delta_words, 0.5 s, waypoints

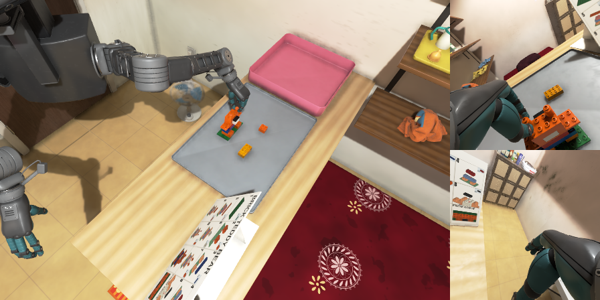R -470 770 220, 0 100 0, 21 0 -98, 96, tips 15 -12 123, 21 106 124, 4 106 125, -13 107 122. L 100 867 789, 1 100 -4, -83 3 56, 4, tips 15 -33 124, 16 -57 125, 6 -45 62, -10 -43 56. Base. Camera 1781, 5 83 55, 100 -5 0

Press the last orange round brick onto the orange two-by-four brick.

R right 0 L left 1 away 4 close 4t502485495i503517493m500500501r500500500 B500500500
